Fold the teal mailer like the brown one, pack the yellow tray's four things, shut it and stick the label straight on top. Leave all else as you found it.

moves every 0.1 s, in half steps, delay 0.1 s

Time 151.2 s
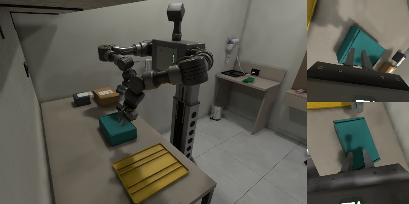C525 R445618483481577440417455468030e409549561 L451622441461589523427455551013e532538405

R373502538505494519500e469500601 L374494482543432480500
R380500540505494519500 L375496484543434480500
R378496541505494519500 L381492484540438483500
R381498541507494518500 L428496492525462490500
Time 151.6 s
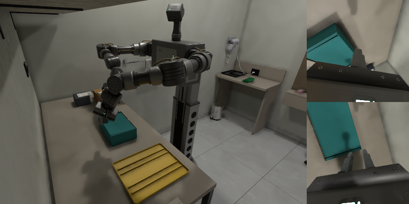C525 R419618492474577442425446462030e403548582 L425620437461586533408460497000e513543416

R377498539507496518500e492496569 L471498496509484498500
R381500538505496519500e495498563
R383498537505494519500e496496558
R380498540507494518500
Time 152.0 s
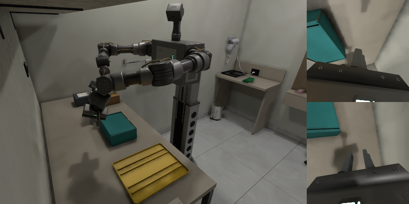C525 R393618500466576444433439457030e401548597 L415620436459584535409466477000e505546422

R377498539506494516500
R377498539504494517500
R375500541505494519500
R381498538505494519500e502498512
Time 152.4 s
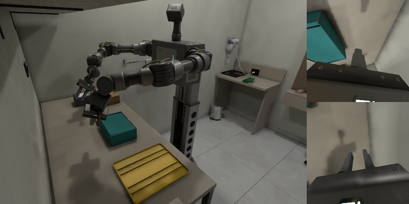C525 R367618508459574446443433452030e401548606 L415620436459584535409465477000e505546422

R388498538507496518500
R431496523505498512500
hold
R499498498498500501500
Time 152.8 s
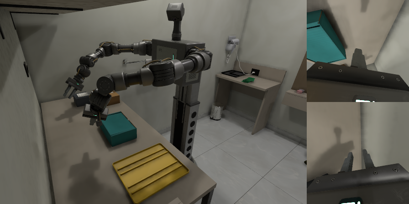C525 R346618516453571447453430447030e401548607 L416620436459584535409465477000e505546422

L501498502
hold
hold
hold
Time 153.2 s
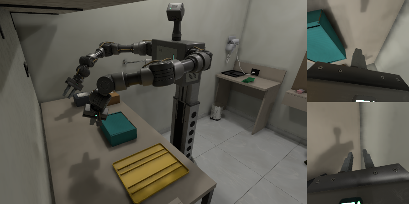C525 R346617516453570447453429447030e401548608 L416620436459584535409465477000e505546422

R502502499 L499500498
L500500497
hold
R500500500
hold
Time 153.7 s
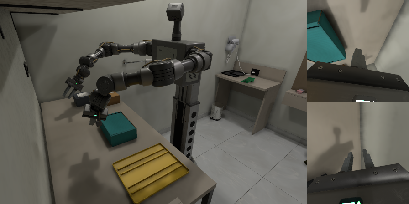C525 R346618515453571447453429447030e401549607 L416620436459584535409465477000e505546422

hold
B496500496
B485500485
B469501469
R506492511 L506492511 B456502455
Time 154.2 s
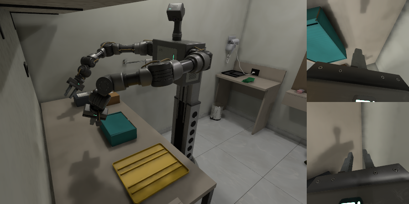C525 R348619526451571450450430449030e409549617 L414622443461584537408466481000e505546427

R511488520 L510486518 B448503446
B444503444
B447502448
L509498498500500500500 B455502458
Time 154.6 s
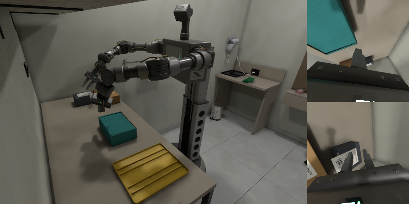C525 R368617573443570457444429458030e441548651 L420619481467584542406465497000e505545446

B469501470
R480520483 L482522484 B485500486
R483516486 L485516489
hold
